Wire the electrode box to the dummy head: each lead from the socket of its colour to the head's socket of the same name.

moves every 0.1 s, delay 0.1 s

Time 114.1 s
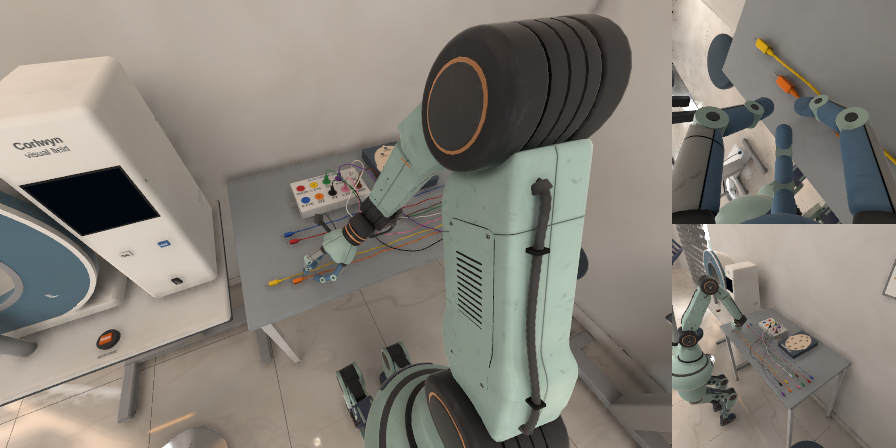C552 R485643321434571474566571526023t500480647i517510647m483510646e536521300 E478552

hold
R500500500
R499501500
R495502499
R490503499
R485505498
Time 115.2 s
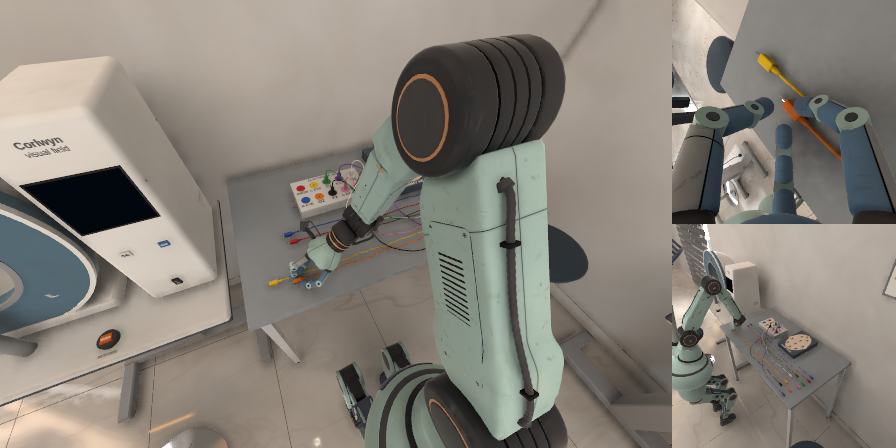C552 R474649320435571474566571526023t500480647i517510647m483510646e530525303 E478552

R499510500
R500507500
Ri501503501
Ri501505501m500503501
Ri501507502m500504501
Rm500505501
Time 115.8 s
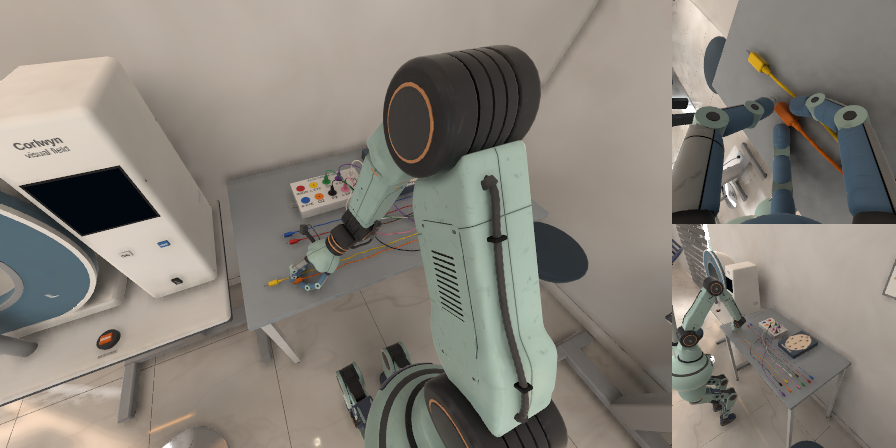C552 R474652320434571474566571526021t500480647i516506645m483507646e528527305 E478552

Rt500505500i497504502m504502501
Ri497502502m504501501
Rt500505500i496502501
Rt500505500i495501501m504500501
Rt500505500i495501501m504500501
Rt500505500i495501501m504500501
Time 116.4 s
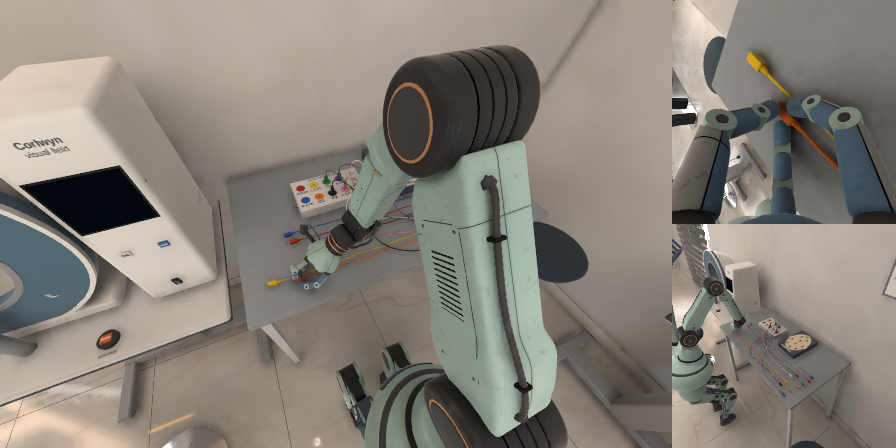C552 R474652320434571474566571526011t500487647i513503646m487505646e528527305 E478552

Rt500505500i499504500m500502500
Rt500505500
Rt500505497i490499496m509497496
Rt500506496i488497496m511496496
Rt500505497i489498497
